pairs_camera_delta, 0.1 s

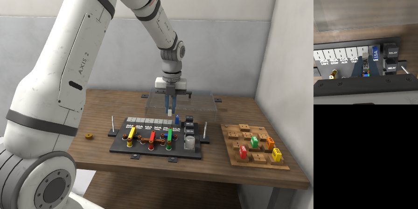R 51 20 843, -1 91 42, 99 6 -10, 13. Base. Camera 458, 1 -90 -43

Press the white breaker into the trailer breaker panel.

position x=-8 y=+13 z=+11 rotation rx=+0.2 ry=-0.1 rz=+0.2 grip=-13 | base forward=+0 left=+0 turn_left=+0.0
